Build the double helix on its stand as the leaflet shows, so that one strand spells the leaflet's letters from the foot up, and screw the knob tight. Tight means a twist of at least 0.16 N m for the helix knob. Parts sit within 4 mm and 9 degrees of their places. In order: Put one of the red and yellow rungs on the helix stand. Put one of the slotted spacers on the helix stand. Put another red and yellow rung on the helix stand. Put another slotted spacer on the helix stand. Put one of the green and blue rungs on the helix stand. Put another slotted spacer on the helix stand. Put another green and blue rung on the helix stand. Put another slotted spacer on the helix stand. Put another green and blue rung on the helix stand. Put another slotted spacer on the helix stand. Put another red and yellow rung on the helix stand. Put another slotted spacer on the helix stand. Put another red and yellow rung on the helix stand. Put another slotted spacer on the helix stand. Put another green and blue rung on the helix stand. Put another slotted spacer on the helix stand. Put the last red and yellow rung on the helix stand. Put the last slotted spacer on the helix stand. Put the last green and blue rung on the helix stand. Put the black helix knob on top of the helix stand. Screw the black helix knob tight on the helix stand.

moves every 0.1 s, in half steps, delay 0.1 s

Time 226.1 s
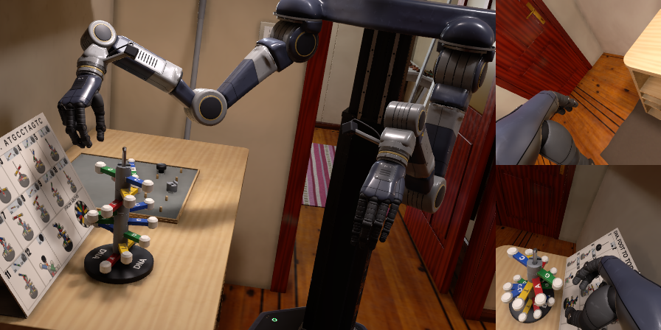C521 R428599533525596488459499409036t515522624i524573625m506573625r490540566l479540559e487588582 L574614489500600500541500591096t515512623i521394624m504394625r487393622l472396602e624615554

R526558600509556511500t500501500m500499500
R526558600511556509500t500506499i500497500m499497499r500500498l500500499
R524560599511556509500t500502500i500496500m500497500r500499500l500499501
R524560599512558507500t500503500i500499500m500499500l500499500
R524558599513558506500t500498501i500500501m500500501r500500501l500500501
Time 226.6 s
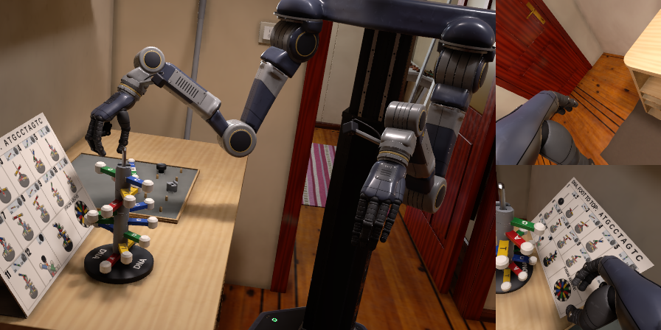C521 R433613557510599486421499439031t515525624i524571625m506570624r490541565l479540559e510610595 L574614489500600500541500591096t515512623i521394624m504394625r487393622l472396602e624615554

R524558599513556503500t500501500i500499500
R522558599513554503500t500505499i500496499m500497499r500501499l500501499
R520558598514552502500t500503500i500495500m500496500r499500500l501500500
R517556592510540501500t500502500i500498500m500498500
R513554584507526501500t500498501i500501501r500500501l500499501
